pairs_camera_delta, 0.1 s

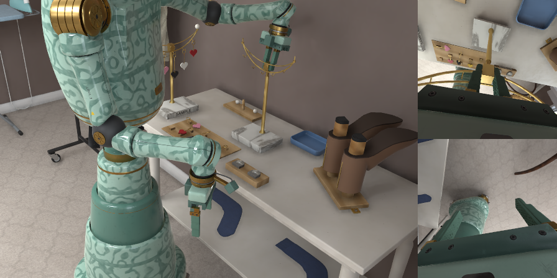R -18 215 1217, -2 87 49, -26 47 -85, 110. L 223 -272 1672, -21 92 35, 64 39 -66, 22. Base. Camera 881, 2 -87 -49

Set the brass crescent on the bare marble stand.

R: position x=+0 y=+0 z=+0 | L: position x=-1 y=+11 z=+6 rotation rx=+0.0 ry=-0.1 rz=+0.0 grip=-21 | base forward=+0 left=+0 turn_left=+0.0
